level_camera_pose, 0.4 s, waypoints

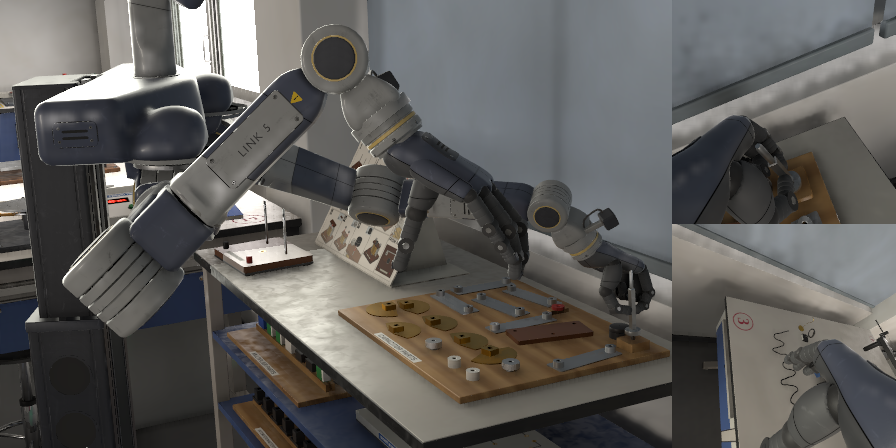R 110 293 1002, 0 100 0, 97 0 -24, 96, tips 15 -12 123, 21 106 124, 4 106 125, -13 107 122, -28 104 102. L 469 583 1623, 14 95 -27, -88 0 -47, 0, tips 17 -35 106, 19 -55 108, 7 -44 66, -9 -40 58, -21 -39 53. Base. Camera 651, -1 24 97, 100 5 0
R527573501500600500597500476096t500500500i500500500m500500500r500500500l500500500 L617646656514595473412500453000t500500500i500500500m500500500r500500500l500500500 B500500500

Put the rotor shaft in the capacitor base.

L617625656514595473412500453000t501494497i502508496m500500498r499499499l500499499
